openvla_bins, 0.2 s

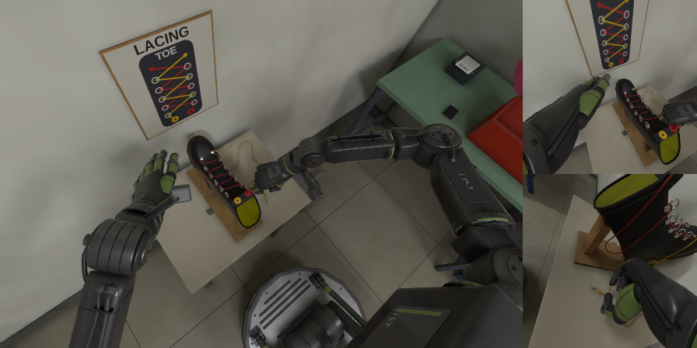R 14 56 827, -10 42 90, -97 16 -18, 7, tips 18 31 107, 18 63 108, 6 44 74, -10 40 66, -21 39 59. L -166 40 561, 34 17 92, 53 78 -34, 30, tips 55 -104 74, 27 -144 97, 4 -153 102, -18 -145 97, -40 -123 85. Base. Camera 800, 11 -42 -90

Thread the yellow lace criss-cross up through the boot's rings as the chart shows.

128 128 128 128 128 128 20 128 128 128 128 128 128 128 128 128 128 128 128 128 128 128 115 132 133 138 145 109 80 128 128 128 128 128 128 128 128 128 128 128 128 128 128 128 128 128 128
